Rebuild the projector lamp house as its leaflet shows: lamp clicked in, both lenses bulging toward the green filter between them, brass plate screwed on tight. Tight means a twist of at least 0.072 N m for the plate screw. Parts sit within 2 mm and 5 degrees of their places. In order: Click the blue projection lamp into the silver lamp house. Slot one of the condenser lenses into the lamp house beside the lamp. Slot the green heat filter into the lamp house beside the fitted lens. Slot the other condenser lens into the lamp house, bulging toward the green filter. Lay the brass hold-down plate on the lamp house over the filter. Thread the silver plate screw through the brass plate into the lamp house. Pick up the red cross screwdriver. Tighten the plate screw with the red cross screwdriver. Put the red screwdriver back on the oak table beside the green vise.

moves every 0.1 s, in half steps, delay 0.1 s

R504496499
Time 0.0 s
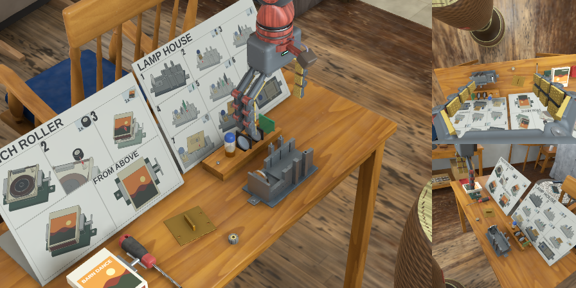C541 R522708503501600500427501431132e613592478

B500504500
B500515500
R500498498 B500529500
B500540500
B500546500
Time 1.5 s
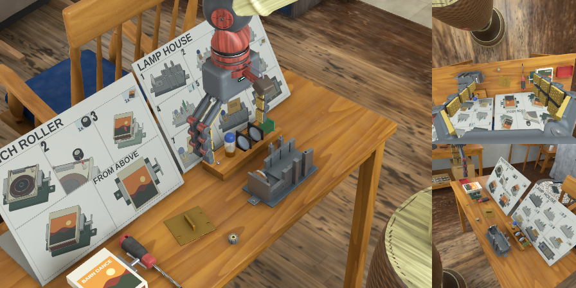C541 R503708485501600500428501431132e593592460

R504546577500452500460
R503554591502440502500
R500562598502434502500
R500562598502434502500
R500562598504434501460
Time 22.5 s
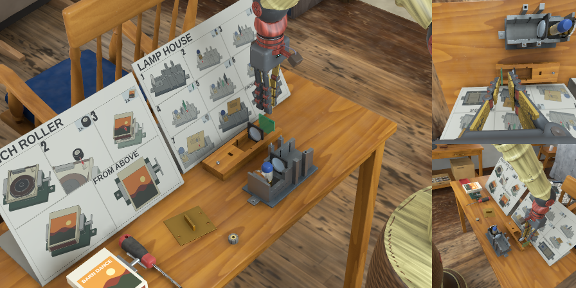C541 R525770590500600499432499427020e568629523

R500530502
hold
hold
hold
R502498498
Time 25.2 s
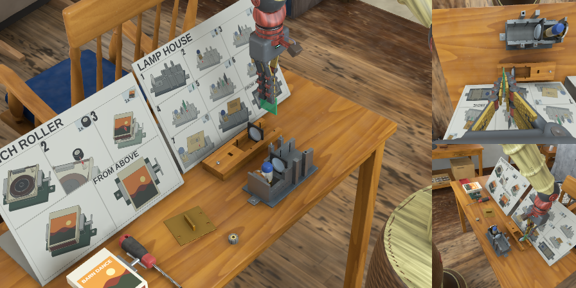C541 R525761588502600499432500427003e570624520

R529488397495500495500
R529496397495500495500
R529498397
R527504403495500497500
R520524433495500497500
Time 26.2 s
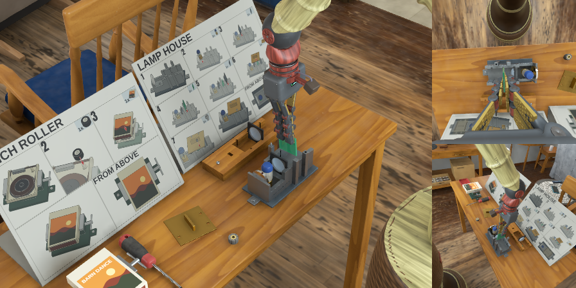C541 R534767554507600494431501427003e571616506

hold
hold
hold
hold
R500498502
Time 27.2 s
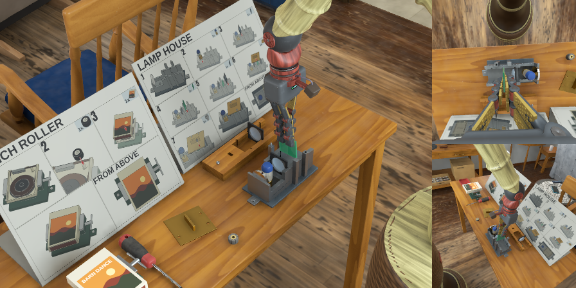C541 R534768555507600494431501427003e571617507

R502500500
R502504500
R502504500
R502502500
R502500502
R503498504
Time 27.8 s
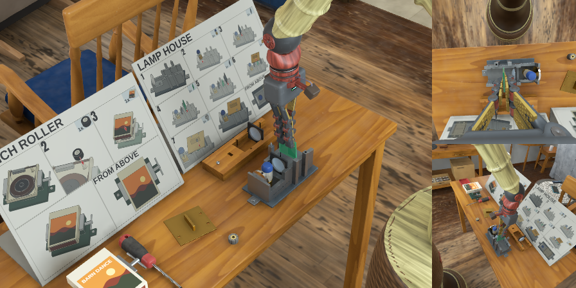C541 R534769555507600494431501427003e571618507

R503498504
R501498504
R504500501505500505500
R506500499508500509500
R506500497510500508500
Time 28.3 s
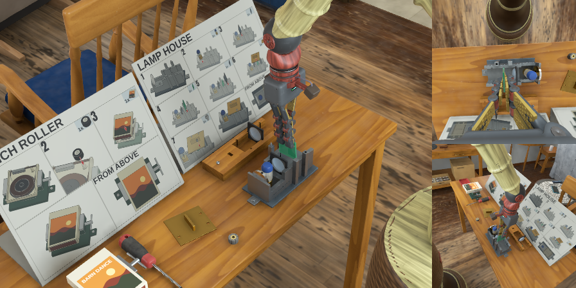C541 R534770555506600494431500427003e571618508

R504500497507500505500
hold
R502498500
hold
Re494494509
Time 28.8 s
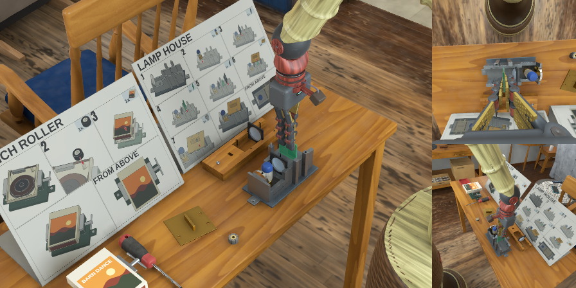C541 R535770555502600499431500427003e573617506

hold
hold
R502510500500500502500
R504522499
R504530497502498502500
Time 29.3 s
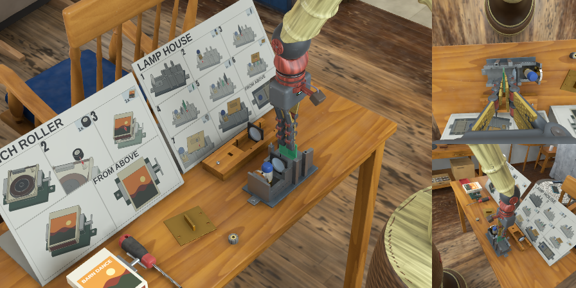C541 R535771555501600499431500427003e572616507

R502526498502498502510
R502516498502500502507
hold
R502496500500500500500
hold
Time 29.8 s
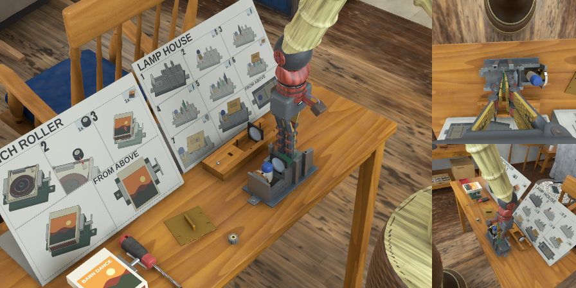C541 R535777554500600500432500427004e571619509

hold
hold
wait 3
R504496497
hold
hold
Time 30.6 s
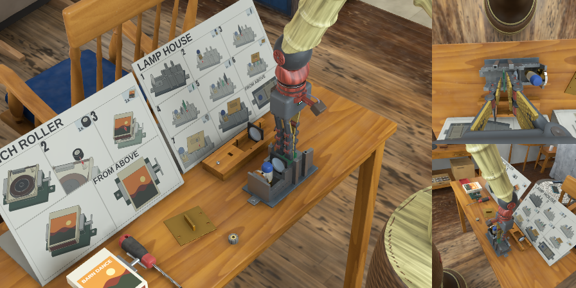C541 R535777554500600500432500427013e571619509

hold
R504476499500500500507
R500454502
R488442521
R475448541
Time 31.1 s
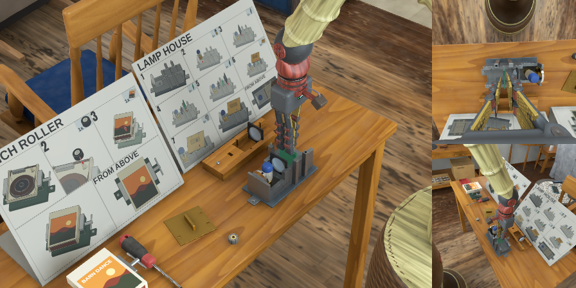C541 R535771554500600500432500427016e572617506

R460468567
R450488581
R447498585
R449500585
R457512573
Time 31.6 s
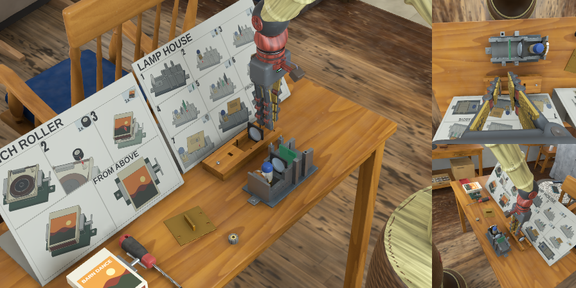C541 R523766573501600499432500427020e569621513

R464530558
R480540534
R492540514
R500524500
R502506498
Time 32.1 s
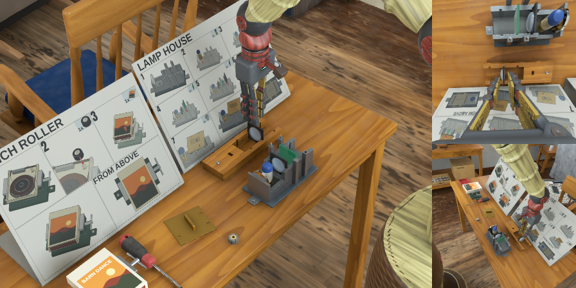C541 R517775584501600499432500427020e562632522

hold
hold
R502512500
R502524500500500502480
R504530497
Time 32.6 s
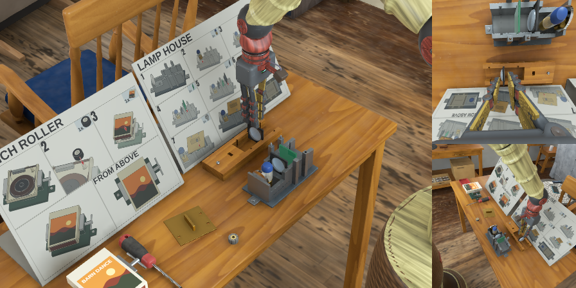C541 R517777583500600500432500427020e562633523

R502524500
R502512500
hold
hold
hold
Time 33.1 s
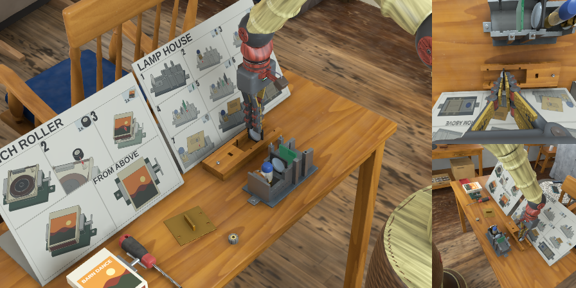C541 R517782584500600500432500427004e561636525

hold
hold
R502472498500502500500
R502450498500506500500
R502442500500526500500
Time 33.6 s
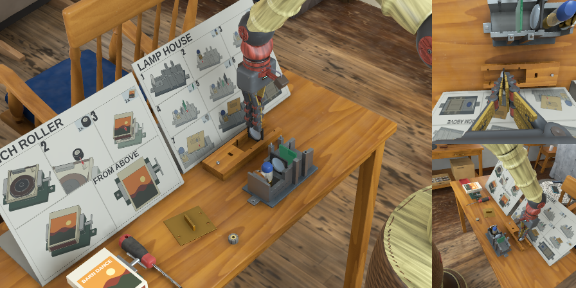C541 R517779583499600500431500427003e561635524

R504452497500548500500
R502454500500568502500
R500450500502578502500
R504446497502586502500
R507448493502590502500
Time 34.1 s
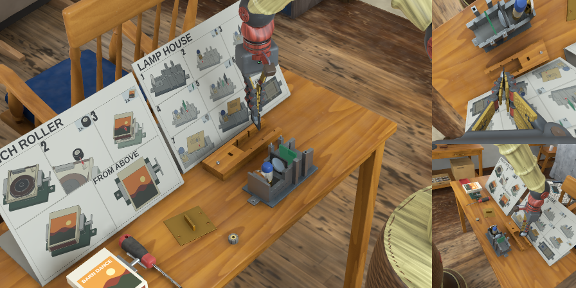C541 R517766584499600502404500471003e565627519

R512454488502590502500
R517462485500590500500
R521468482502590500500
R527474479502590500500
R531480472502590498500
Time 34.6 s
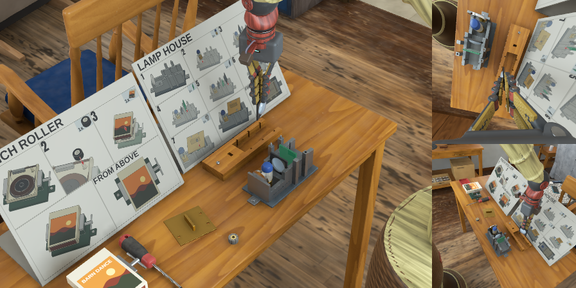C541 R520757580502600504412499548003e568620513

R535486467500590498500
R538492464500590498500
R540494464502590498500
R542496462502590498500
R543498459500590498500
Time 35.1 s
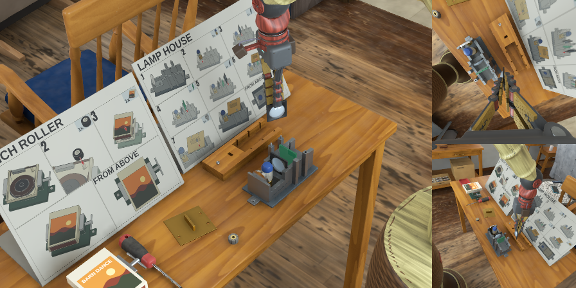C541 R529754572506600503473499596003e572615508

R543498459497590496500
R542498462497588496500
R536502467499584496500
R529510472500578498500
R517524483498562498500
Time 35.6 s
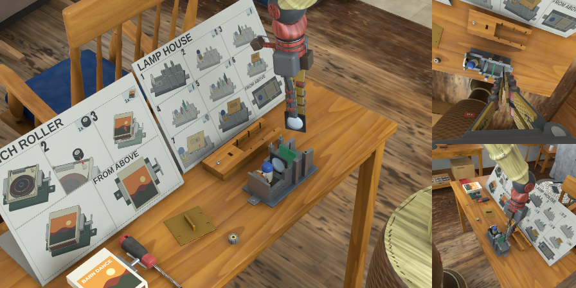C541 R539755563509600496548499588003e577612504

R507534495498544498500
R502544500500522498500
R500544500
R502528498
R502508498500500502500
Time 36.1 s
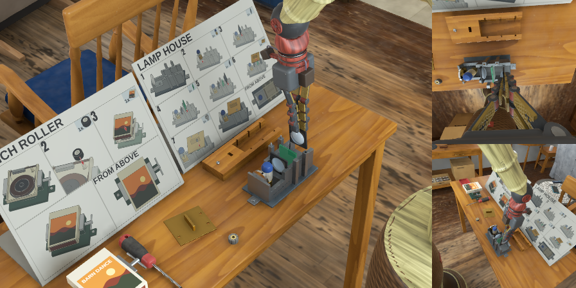C541 R540765561509599493569499572003e575617509

R504496497
hold
hold
R500502500500500502500
R500506502498500502500
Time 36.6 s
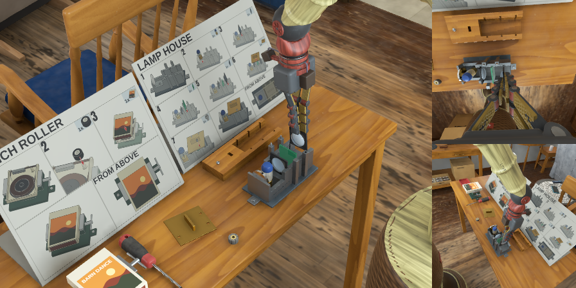C541 R540766561508599493570499572003e575617509

R502506500498500502500
hold
R502498500
R502498502
R501498504
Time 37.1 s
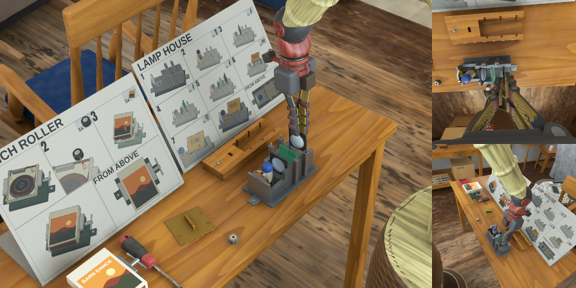C541 R540767561507599492570501572003e574618510

R501498504500500502500
R502500500505500505500
R506500497510500508500
R507500495510498508500
R507500495507498505500
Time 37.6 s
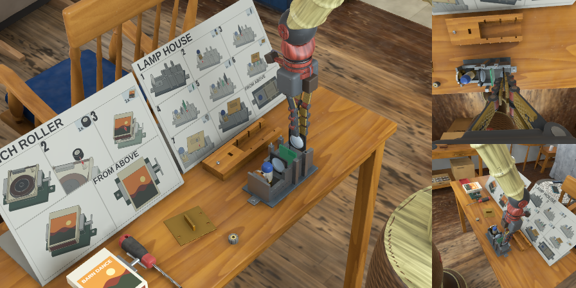C541 R541768562503600496569501572003e576617509

R503500495502498502500
R502500498
hold
Re494496511
hold
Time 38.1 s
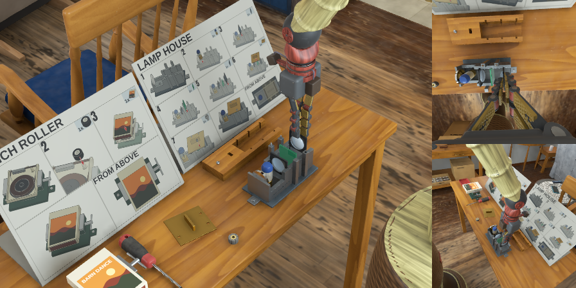C541 R541769561501600498568500573003e577617508

hold
R502510498
R502522498500500502500
R502530498
R504526497500500502510
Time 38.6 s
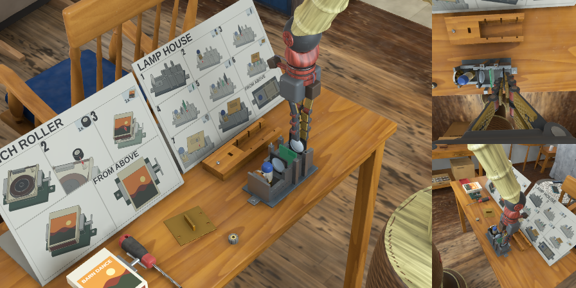C541 R541772561501600498568501573003e576617510

R503516495500500500507
hold
R502496498
hold
hold
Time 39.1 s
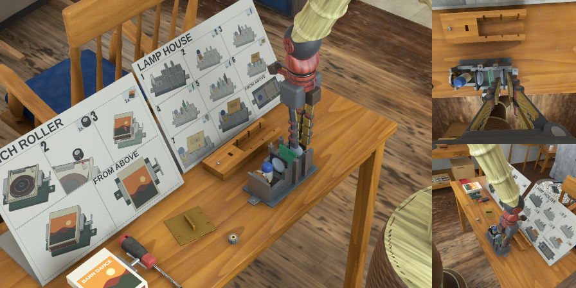C541 R541775561501600498568501573015e575619511

hold
hold
R502472498502496502511
R499450496502490502500
R483444485500466500500
R462462471500440498500
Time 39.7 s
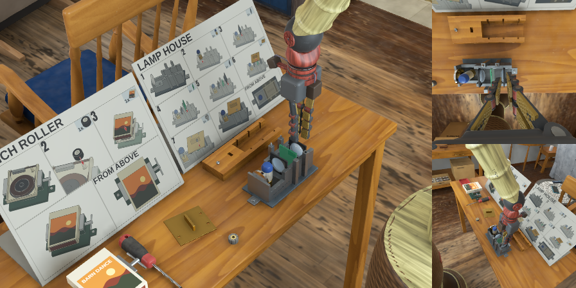C541 R541769560500600499564500576015e576616509

R437480455500422498500
R420492444500414500500
R413496435500410500500
R413496435500410502500
R414496435498410502500
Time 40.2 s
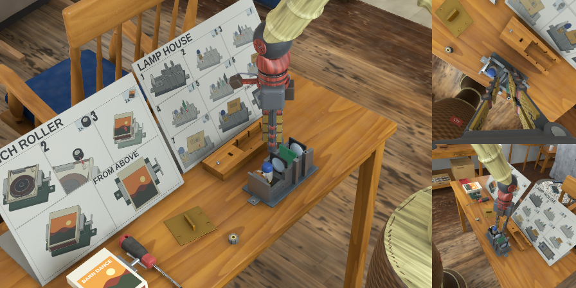C541 R523766548502600500498500600024e570614501

R415498437498410502500
R415498437498410502500
R415498437498410502500
R415496437498410500500
R415496437500410502500
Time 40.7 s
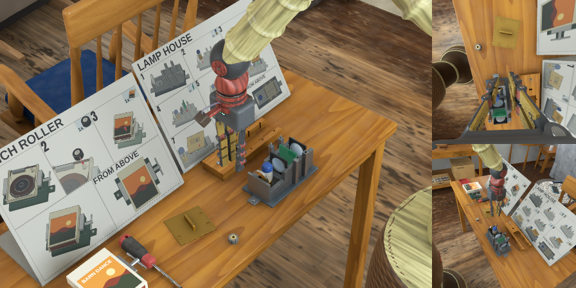C541 R501766531501600500427501568024e559616493

R415498439500410502500
R420500440498410502500
R431514448498410500500
R446532459498412500500
R469554477498420502500
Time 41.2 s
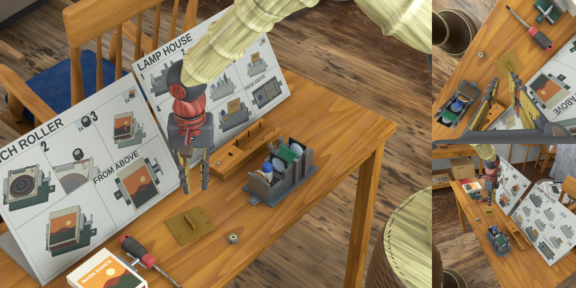C541 R480768517501600501400501495024e547621486

R488566492498430502500
R502564500498448502500
R504548499500468502500
R504524499500486502500
hold
